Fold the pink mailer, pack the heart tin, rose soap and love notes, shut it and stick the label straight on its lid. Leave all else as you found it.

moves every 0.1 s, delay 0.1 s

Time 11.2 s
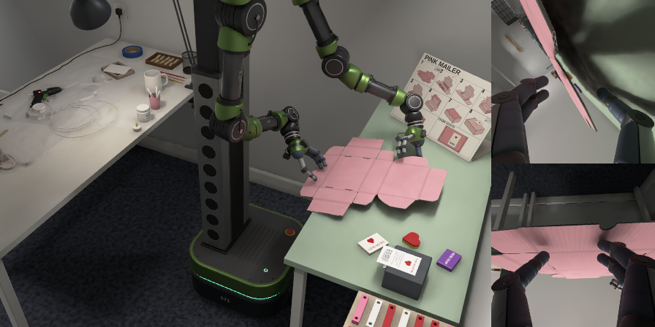C537 R569806649566567465544504590073t500455646i512544646m488544647e485738625 L655797653462532413568573497073t500545646i512455647m488455647e588730724

R516478494502500498500
R525482493504500495500
R532491492507500493500
R536498492508500491500
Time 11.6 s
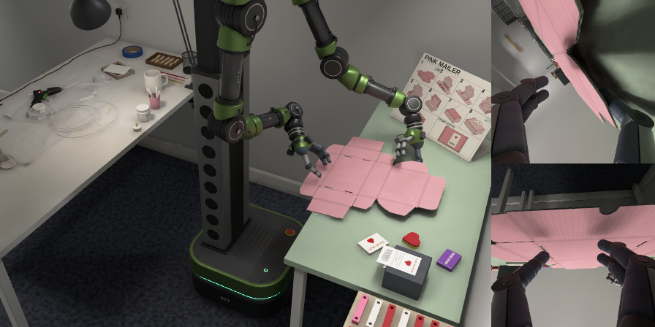C537 R573801648567567467544501590073t500455646i512544647m488544647e484738625 L654797651462532413568573497073t500546646i512455647m488455647e587730723

R536505490507500493500 Lt500500499
R533510489504500494500
R524515491502500497500
R514517494
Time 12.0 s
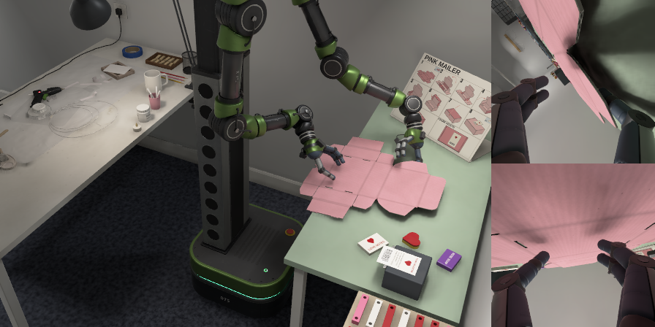C537 R586801644572563472543490590073t500455646i512544647m488544647e485739630 L654797651462532413568573497073t500545645i512455647m488455647e587730723

R506513497
hold
hold
Lt500499501
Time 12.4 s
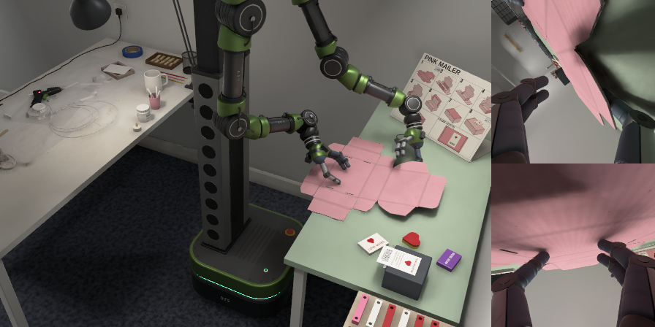C537 R590804643573562471544490590073t500455645i512544647m488544647e488739632 L653797652462532413568573497074t500546645i512455647m488455647e587730723

Lt500498501
hold
hold
L495487501497500502500
L490475503495501505500
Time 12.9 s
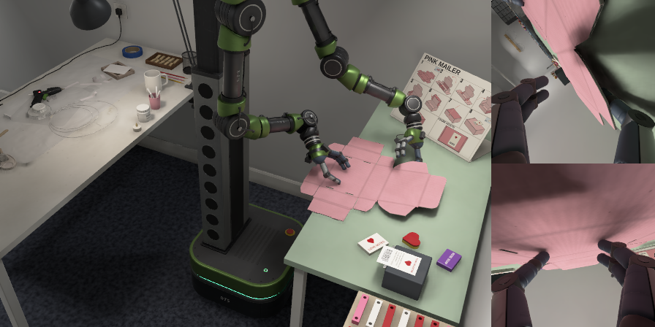C537 R590804643573562471544491589073t500455645i512545646m488544647e488739632 L653797652462532413568573497073t500546646i512455647m488455647e588730723

Rt500499501i500499501 L483461507494501507500
L477454510495502507500
L470453515496502506500t500497500
L465455518497502505500
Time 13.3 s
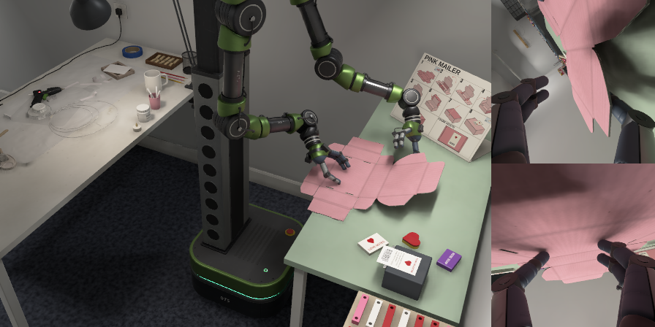C537 R590804643573562471544491589073t500455645i512544647m488544647e488739632 L649786654460524412563577492075t500547646i512455647m488455647e581733726

L460461521498502505500t500495500
L456466523498502504500
L453475525499503504500
L450482527499503503500
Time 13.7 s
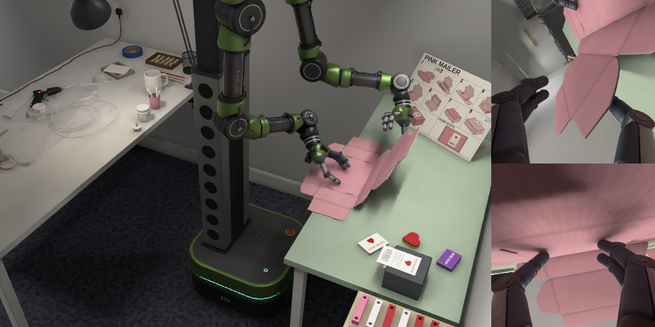C537 R590804643573562471544491590073t500455645i512544647m488544647e488739632 L639774659458521412560580490074t500546646i512455647m488455647e566738731

L449492527499503503500t500496500
L449500528500503502500t500496499
L450509527500504502500
L453516525501504502500
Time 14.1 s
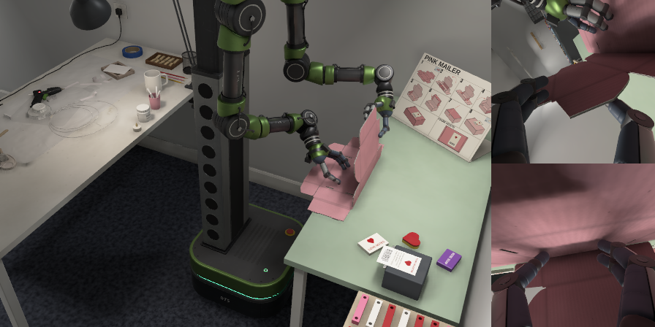C537 R590804643573562471543491590073t500455645i512544647m488544647e488739632 L620768670454519413557581488072t500544646i512455647m488455647e550740735

L459521520t500499500
Rt500499501 L468521515501503501500
L481515509t500500501
Ri500500499 L493507503t500501501
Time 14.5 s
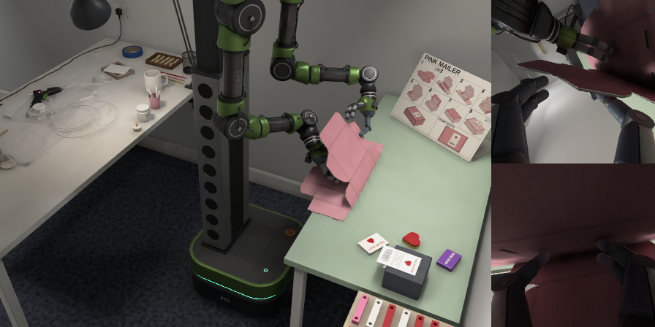C537 R590804643573562471543490590073t500455646i512544647m488544647e488739632 L605774678451519415555582487071t500543645i512455647m488455647e538739736

L508495496500500500500t500501500
L521485489500499500500t500501500
L536478481499498499500t500502500
L546478474499497499500
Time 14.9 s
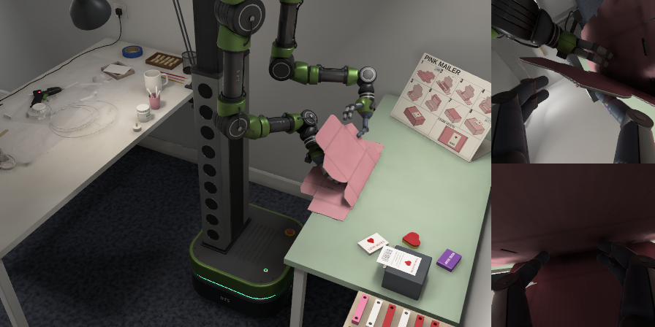C537 R590804643573562471544491590072t500455646i512544646m488544647e488739632 L604775678450519415555582486071t500543646i512455647m488455647e538739736

L555484471499496499500t500502500
Ri500499501 L559493471499496499500t500502500
L562504478500496498500
L562513488500497497500
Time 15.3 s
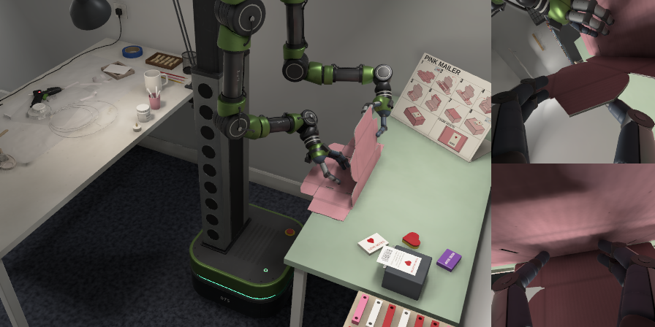C537 R590804643573562470544491589072t500455646i512545646m488544647e488739632 L620768670453518413556582487072t500545646i512455647m488455647e554740734

L557518502
L547521512502498498500
L527524511509499500500t500499500
Rt500498500 L507527503518501503500
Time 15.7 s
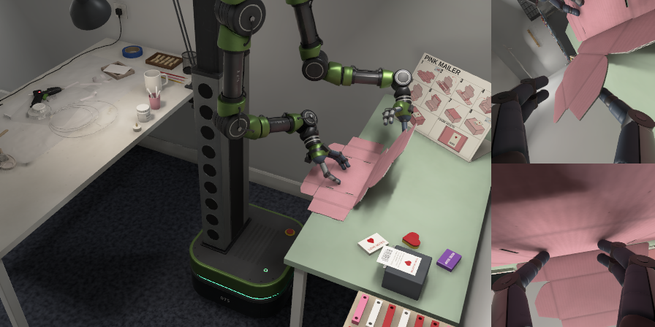C537 R590804643573562471544491590072t500455646i512544647m488544647e488739632 L642773667456519412559580488073t500546646i512455647m488455647e572737731

L493531493524503505500
Rt500499500 L486534489526503506500
L484535490525503507500
L484533494524502508500
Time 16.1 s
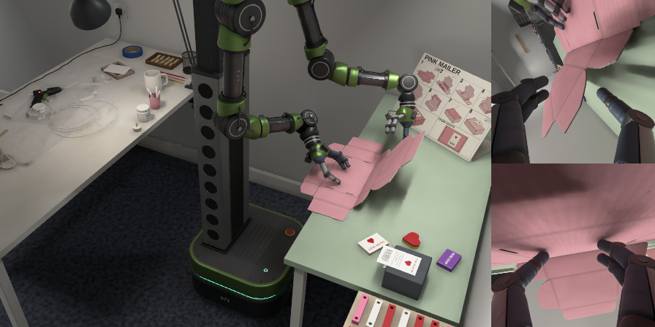C537 R590804643573562471543491590073t500454646i512544647m488544647e488739632 L643782668454534418556583503073t500545646i512455647m488455647e576735729

Ri500500501 L486524496524501510500
L488513496524500512500
L484499500518499509500
L476490504
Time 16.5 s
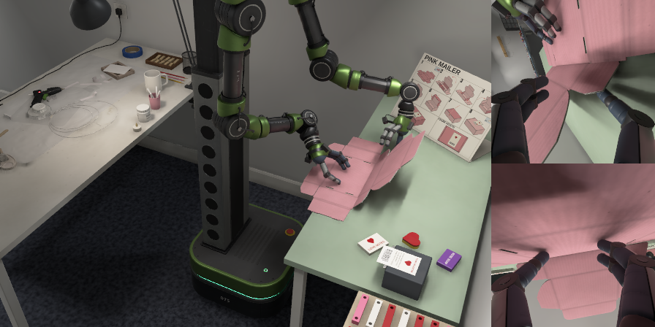C537 R590804643573562471543490590073t500454645i512544647m488544647e488739632 L638793666447552433546584529073t500545646i512455647m488455647e579734725

Ri500501500 L466484505504498501500
L459481501
L459483488
L463488476500499500500
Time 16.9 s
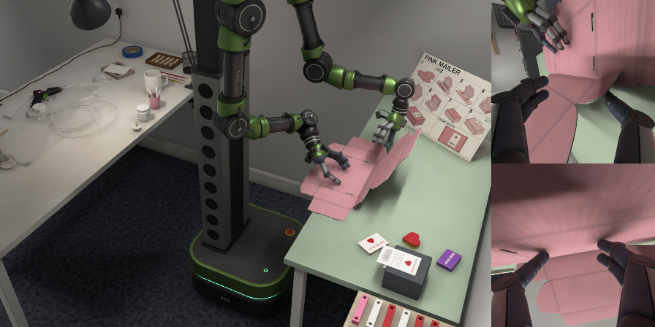C537 R590804643573562471543490590073t500455645i512544647m488544647e488739632 L628789667447556437542583538073t500546646i512455647m488455647e570737726

L474494463
L484500458
L494504461499500501500
L500506469t500498500
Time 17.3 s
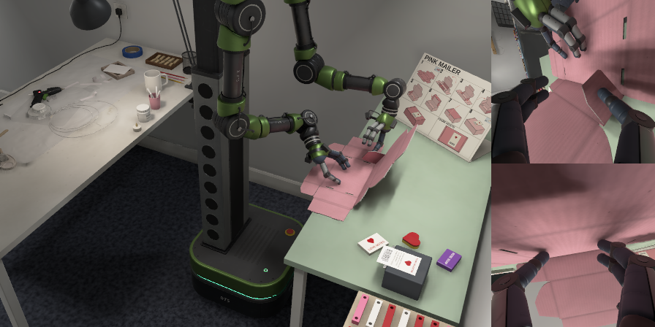C537 R590804643573562471544490590073t500455645i512544647m488544647e488739632 L618786657447557437542582538074t500546646i512455647m488455647e564738726

L502505482
L502502493
L499498506
L499495518
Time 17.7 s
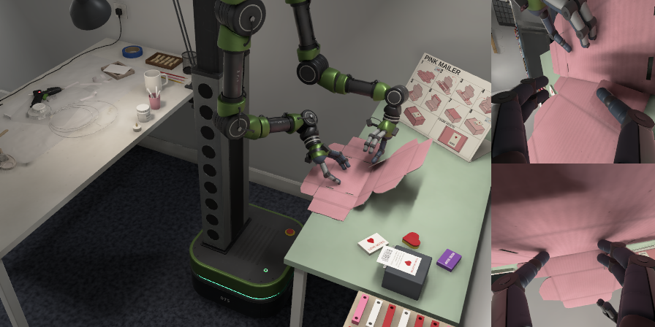C537 R590804643573562471544490590073t500455645i512544647m488544647e488739632 L618788649447556436541583538072t500545646i512455647m488455647e567737723

L502494534
L508496545
Rt500498501 L519501545500501500500t500501500
L527507537501500502500
